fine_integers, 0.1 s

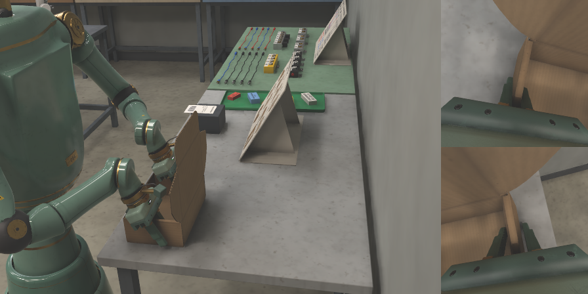R 413 -71 24, 46 3 -89, 1 -100 -3, 34. L 402 158 23, 45 -1 -89, 0 -100 1, 9. Base. Camera 806 -1053 805, -20 87 -45, 98 21 -4
41345,-7057,2362,-30222,-105,-7315,3381,40215,15768,2317,30438,87,7300,920,0,0,0

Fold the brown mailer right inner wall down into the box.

41390,-7393,1821,-30331,-26,-7514,0,40286,15831,2409,30183,146,7575,42,-4,0,-4
